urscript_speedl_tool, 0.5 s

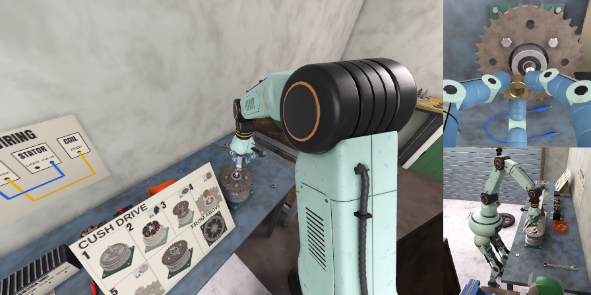R 81 489 498, 1 100 1, -97 1 -23, 16, tips 0 -16 146, 14 8 146, -14 9 146. Base. Camera 1534, 0 62 78, 100 0 0

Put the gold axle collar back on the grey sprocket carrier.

speedl(in_tool([0.004, 0.027, 0.033, 0.00, 0.00, 0.00]), a=5)
rq_move(252)
set_thumb([0.000, 0.000, 0.000])
set_index([0.000, 0.000, 0.000])
set_middle([0.000, 0.000, 0.000])
set_base([0.000, 0.000, 0.000])
